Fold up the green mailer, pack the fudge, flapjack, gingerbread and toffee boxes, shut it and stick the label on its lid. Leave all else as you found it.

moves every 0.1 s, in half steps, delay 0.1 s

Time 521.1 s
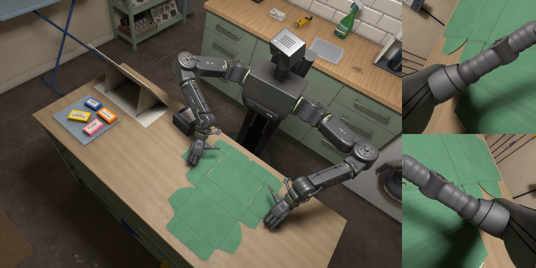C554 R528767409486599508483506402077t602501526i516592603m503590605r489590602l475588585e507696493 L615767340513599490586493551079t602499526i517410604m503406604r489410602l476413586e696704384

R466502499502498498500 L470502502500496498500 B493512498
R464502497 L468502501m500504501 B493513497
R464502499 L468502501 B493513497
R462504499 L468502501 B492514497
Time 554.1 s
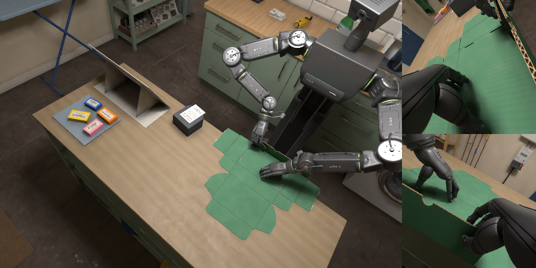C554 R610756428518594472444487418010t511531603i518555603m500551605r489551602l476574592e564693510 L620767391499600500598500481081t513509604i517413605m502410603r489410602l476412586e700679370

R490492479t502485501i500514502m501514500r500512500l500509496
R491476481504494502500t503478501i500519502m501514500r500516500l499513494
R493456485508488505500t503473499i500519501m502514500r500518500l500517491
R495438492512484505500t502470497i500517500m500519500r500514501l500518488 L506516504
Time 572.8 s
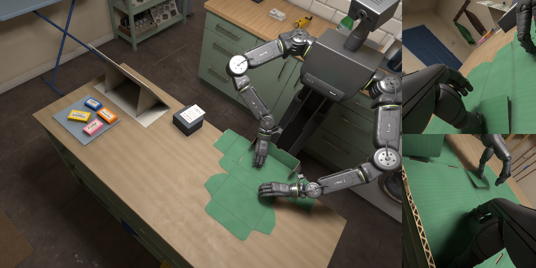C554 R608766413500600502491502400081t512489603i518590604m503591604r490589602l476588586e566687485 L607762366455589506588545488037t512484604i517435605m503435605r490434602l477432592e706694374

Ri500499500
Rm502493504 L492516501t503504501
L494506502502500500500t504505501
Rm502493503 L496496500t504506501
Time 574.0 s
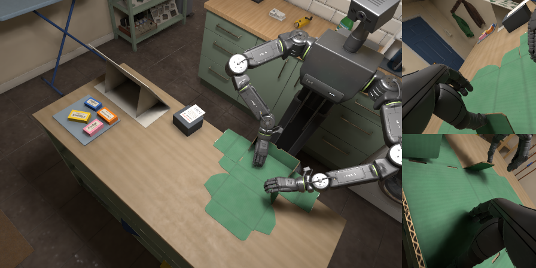C554 R608763413501600506491506401081t512489603i518589604m504584608r490589602l476588586e565682484 L610745365463593503593537492041t514488604i517435605m503435605r490434602l477432592e710672368

Rm499505497 Lt499499500
Rm499505498
hold
hold
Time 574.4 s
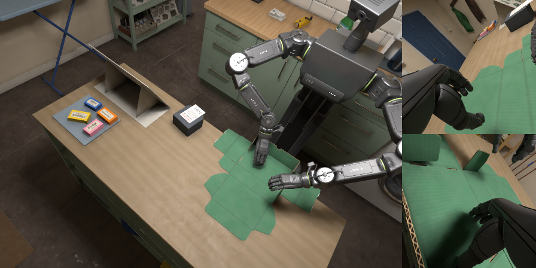C554 R608763413501600507491507401081t512490603i518589604m503588606r490589602l476588586e565682484 L611742365466594502594534494039t513487604i517435605m503435605r490434602l477432592e710668367

R502498502
L502498504
R504496504 L503498506
L505498506
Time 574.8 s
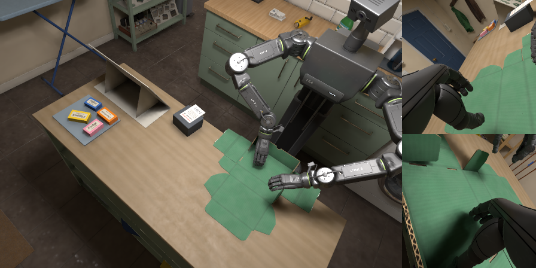C554 R608762413501600507491507401081t512490603i518589604m503589606r490589602l476588586e565682484 L612742365466594503594534494039t513487604i517435605m503435605r490434602l477432592e710668367

hold
hold
hold
hold
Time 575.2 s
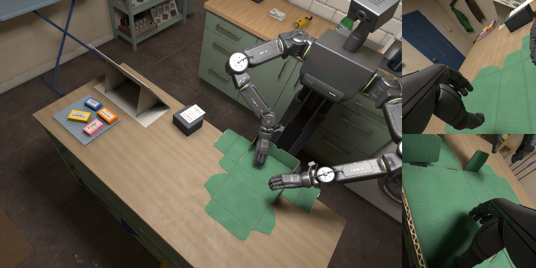C554 R609762413501600507491507401081t512490603i518589604m503589606r490589602l476588586e565682484 L612741366466594503594534494039t513487604i517435605m503435605r490434602l477432592e711668367

R498458498t500504501i500497501m500495499r500495500l500498501 L509500533503490490500t500506500i500494500m500494500r500494500l500494500
R495418494t500510501i500492501m500490499r500489500l501494503 L519502562504480480500t500512500i500488500m500488500r500488500l500490499
R487392491496498500500t500512501i500491501m500488500r500488500l501494504e483428511 L529502585504470472500t500516500i500484500m500484500r500484500l500487497
R474392496492496499500t500513500i500490500m500487500r500489500 L537504593505466468500t500518499i500483499m500482500r500483500l500488495
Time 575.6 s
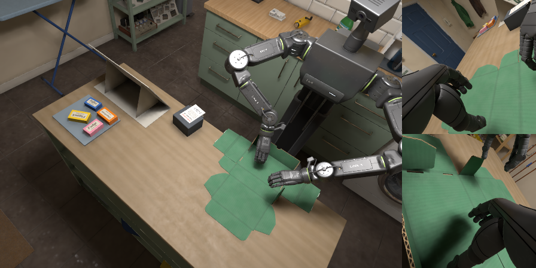C554 R608753412501600507491507401070t512498604i518582605m503580605r490580602l477583588e564676485 L614742373473596502596527502060t512497604i517424605m503424605r490423602l477423591e709662367

R443416505482492501500t500512500i500489500m500487500r500488500l500497502 L538504595505464466500t500513499i500488499m500487500r500489500l499490495
R414444515470486500500t500512500i500487500m500489500r500489500l500494503 L540506596503464466500t500508499m500492500r500493500e457466509
R392464523462482499500t500506500i500494500m500495500r500495500l500490502 L542508596503466464500r500497500e463490507
R383474527458480499500t500505500i500494500m500497500r500496500l500489502 L541510594505468466500i500499500e467516505
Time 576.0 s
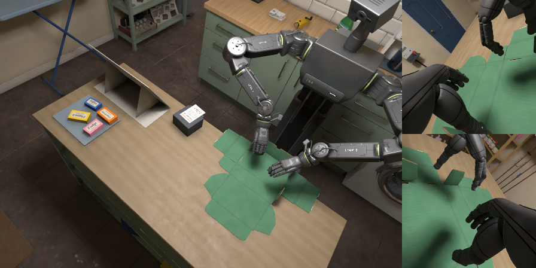C554 R596741413502600493497493400043t512512604i518568605m503566605r490567602l477575592e559669498 L621743387490600500597510523081t512510603i517412604m503411605r490411602l477415587e703656369

R381478530456480498500t501504500i500498500m500499500l500493500 L536530575504476472500e480546500
R383482527456482498500t501515498i499492500m500496500 L528554552504484480500
R394498515454486498500t500502500i500498500m500499500l499503498 L520578530
R410518501454492498500t500497500l499501499 L513590517
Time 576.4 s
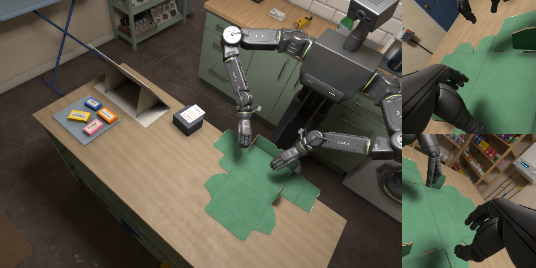C554 R578738416504595470507469405030t513521604i517563605m503564605r490565602l477568592e559670516 L626750397503600502594497533081t512510603i517411604m503411605r490411602l477415587e700664369

R425540490452498498500i500502500 L509588511
R433552485452502498500m500501500 L505578506
R435560485452504496500 L506560504
R437562485452506496500 L504544502
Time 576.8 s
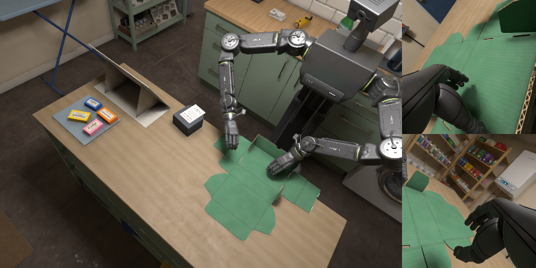C554 R566744412506584446508446416038t513514604i518565605m503565605r490565602l476568592e563689522 L627763399504600502594496534081t512510603i517411604m503411605r490411602l477415587e699675370

R445560485458508497500 L504534502
R455552486464508497500 L504530500
R473534492476506498500 L504522500
hold
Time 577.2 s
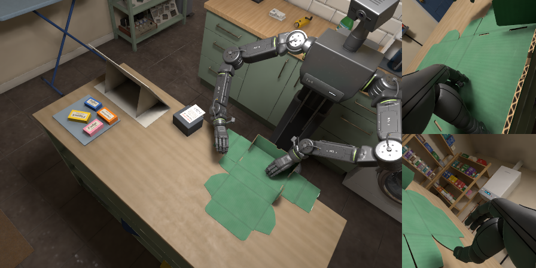C554 R558752410506571430505430429039t513514604i517565605m503565605r490565602l476568592e570704520 L627766399502600501594498534081t512510603i517411604m503411604r490411602l477415587e699679371

hold
hold
Lm501500502
Lm500499503
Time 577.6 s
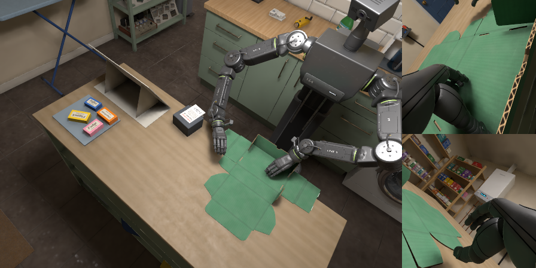C554 R557753410505570428505428431039t513514604i517565605m503565605r490565602l476568592e571706519 L627767399500600500594500534081t512510603i517411604m503411604r490411602l477415587e700680371

R500500498
R500504498 L504516500502500494500m500499503
R500520498498498498500 L504516500500500500500l500498499
R500536496496498498500 L506516500497500508500m500498503
R500548496494496500500 L508514503497500514500
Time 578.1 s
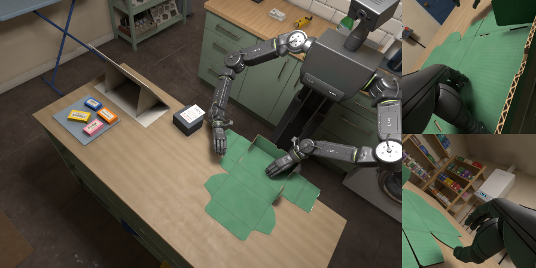C554 R557755410506569428504427431039t513514604i517565605m503565605r490565602l476568592e572707518 L627767399497600498594503534081t512511603i517411604m503412605r490411602l477413586e701681371

R500548496 L508512501495500518500e528532504
R500534498496498500500 L508512503494500520500e530534504
R502518498 L508512503492500521500m500496499e532538507
R511506487 L508514501495500518500t501498501e528534506
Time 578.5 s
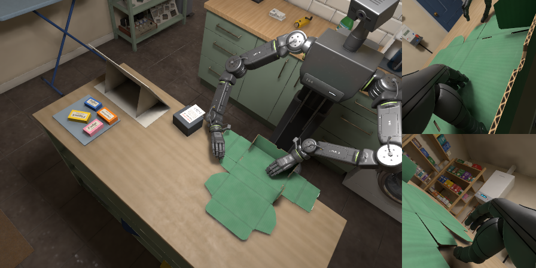C554 R557762409508567426505426433039t513514604i517565605m503565605r490565602l476568592e574711514 L627766399487599495593514533081t512511603i517411604m503411607r490411602l476413586e706686371

R518500473 L506514500497500512500e518524505
R525498464502500500500 Lm501498499
R527494460504496500500 L502514498502500500500
R529480462508490501500 L500514498505500490500t502499501m500499499
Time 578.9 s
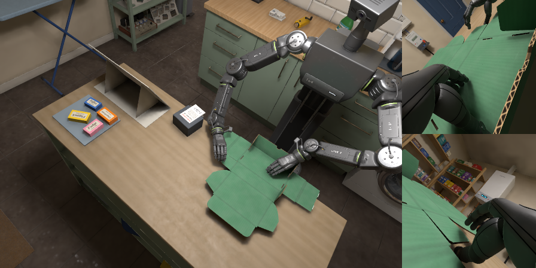C554 R560762404508567426505426433039t513514604i517565605m503565605r490565602l476568592e575712511 L627766399482598494592519533081t512511603i517411604m504409605r490411602l476413586e708688371

R529464466512482503500 L498514498507500483500
R535454467516474503500 L498514498508500479500m501500500
R541454463518468503500 L498512498510500477500m500501500
R550462458522466504500 L498512498510500477500t503498501
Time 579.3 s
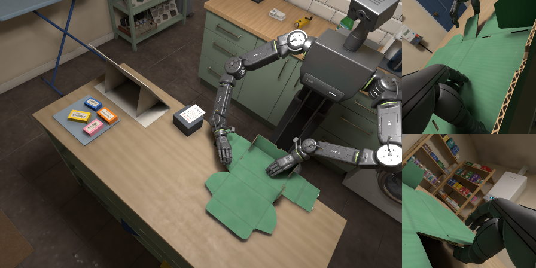C554 R566756399516572433515431429040t513513604i517565605m503565605r490565602l476568592e570705506 L627767399493600497594508534081t512511603i517411604m503409604r490411602l476413586e703683371

R554474454524464506500 L500512498510500477500t502497501m500499500
R558490455525470508500t500502500 Lt501492502i500503501m500501501
R558504455525478510500 Lt501486503i500507502m500504502
R556520456527490510500t501503500 Lt500478503i500512503m500508503
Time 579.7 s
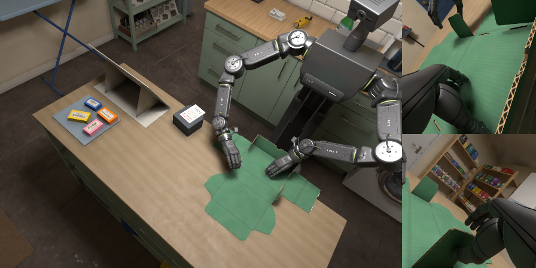C554 R575754392524581446530441425040t512513604i517565605m503565605r490565602l476568592e567696495 L627767399501600500594499534081t513505605i517412605m503409603r490411602l476413586e700680371

R549532460525498510500 Lt500486502i500508502m500507503
R539538467523502510500 Lt500494501i500503501m500505502
R530542476517502507500 L504516500502500494500t500500501i500501500m500504502
R522540482515502507500 Lt500503500i500499500m500503502
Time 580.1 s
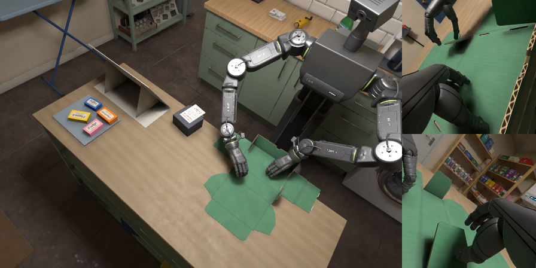C554 R581759387520588458533453418038t512514604i517565605m503565605r490565602l476568592e568694486 L626766399501600500594499534074t513500606i517416606m503410604r490411602l476413586e699680371

R517540489512502505500 Lt500505499i500498499
R511528493t502500500 Lt500506499m500502502
R506522497506500502500t502499501 Li500498499
Lt500505499i501497499
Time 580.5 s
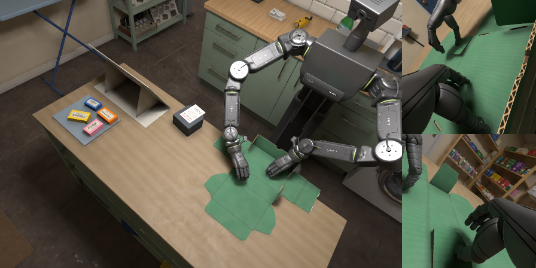C554 R583763386517591462533459415035t511518603i517565605m503565605r490565602l476568592e570693483 L626766399501600500594499534080t512505605i517416606m503409604r490411602l476413586e699680371

Rt503496502
R506514495t503494502 Lt500503499i501496499m501502502
R504506494t503493502
R502490496t504493502
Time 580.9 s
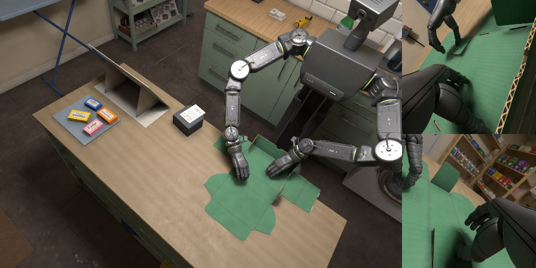C554 R583763386517592464534460415035t511517604i517565605m503565605r490565602l476568592e569692482 L627767399501600500594500534081t512508604i517414605m503409604r490411602l476413586e699680371

R500470498t504492501 L504512498
R498448504500502500500t504493501 L504500500
R495426512504504502500 L504484500e490472497
R492414519510508505500t501498500 L502472502503502492500t500502500i500499500e490462495
